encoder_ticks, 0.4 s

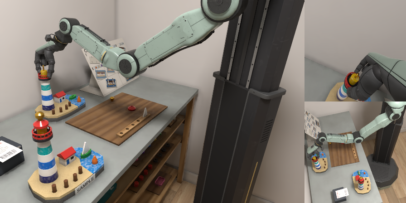R joints 63 46 68 8 -75 7, 488 -659 219, 19 8 -98, 42 -91 1, 33, tips 20 20 149, 20 89 150, 8 54 76, -13 52 67. Torso joints 702. Base. Camera 692 549 634, -51 -74 -43, -84 54 6
2761,2567,2818,2142,1192,2125,33,20,20,149,20,89,150,8,54,76,-13,52,67,702,0,0,2048

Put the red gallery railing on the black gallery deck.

2761,2567,2817,2142,1192,2126,67,20,-6,150,20,118,150,8,54,85,-13,50,74,702,0,0,2048
